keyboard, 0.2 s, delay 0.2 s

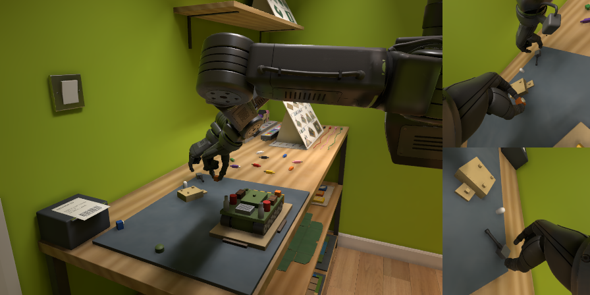R -86 365 1038, -10 94 33, -96 0 -29, 19, tips 12 17 104, 13 61 106, 6 36 62, -8 34 55, -18 34 49. L -17 320 841, -1 100 1, 83 1 -56, 1, tips 13 -30 103, 13 -52 104, 6 -37 55, -8 -33 50, -18 -33 45. Base. Camera 411, 0 27 96, 100 2 0

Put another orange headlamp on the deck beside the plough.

L> d16 s10 q1 x1 middle 0 -1 -2 ring 0 -1 -1 little 0 -1 -1
